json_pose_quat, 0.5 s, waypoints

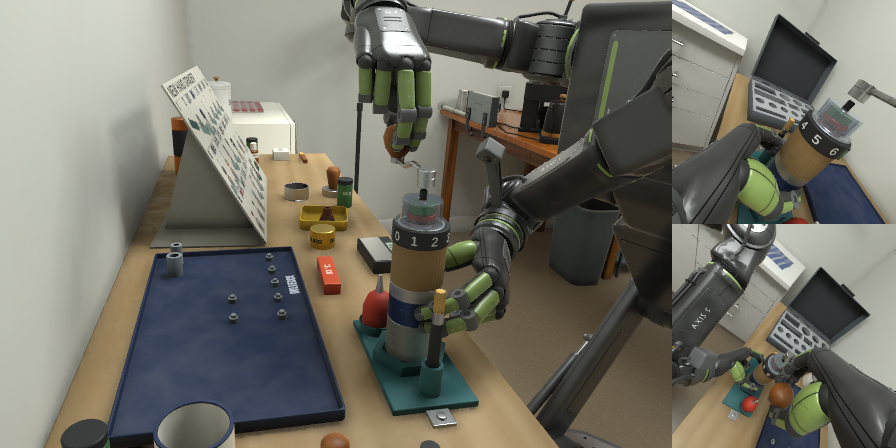R 492 -62 240, 0 -1 -100, 35 94 0, 27, tips 15 26 124, 24 67 125, 6 68 125, -10 43 56, -22 42 51. L 520 24 75, 90 -23 -38, -25 -97 0, 47, tips 15 -16 124, 23 -78 125, 6 -79 125, -10 -43 56, -22 -42 50. Base. Camera 859 405 350, -49 -80 -35, -86 51 3
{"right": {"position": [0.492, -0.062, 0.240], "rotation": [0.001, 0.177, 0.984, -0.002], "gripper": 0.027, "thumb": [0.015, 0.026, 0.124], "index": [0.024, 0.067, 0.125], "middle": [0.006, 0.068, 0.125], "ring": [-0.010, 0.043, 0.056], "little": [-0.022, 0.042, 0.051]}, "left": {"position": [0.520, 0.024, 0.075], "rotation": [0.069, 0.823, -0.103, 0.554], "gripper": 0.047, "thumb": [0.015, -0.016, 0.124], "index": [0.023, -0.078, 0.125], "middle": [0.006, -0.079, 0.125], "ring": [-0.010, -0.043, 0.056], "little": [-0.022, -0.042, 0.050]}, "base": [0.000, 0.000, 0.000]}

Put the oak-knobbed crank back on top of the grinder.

{"right": {"position": [0.491, -0.062, 0.238], "rotation": [0.004, 0.184, 0.983, -0.004], "gripper": 0.012, "thumb": [0.017, 0.044, 0.119], "index": [0.023, 0.058, 0.122], "middle": [0.005, 0.059, 0.122], "little": [-0.022, 0.042, 0.050]}, "left": {"position": [0.520, 0.024, 0.076], "rotation": [0.070, 0.823, -0.103, 0.554], "gripper": 0.033, "thumb": [0.017, -0.047, 0.116], "index": [0.022, -0.062, 0.122], "middle": [0.006, -0.062, 0.120], "ring": [-0.010, -0.043, 0.055], "little": [-0.022, -0.042, 0.051]}}
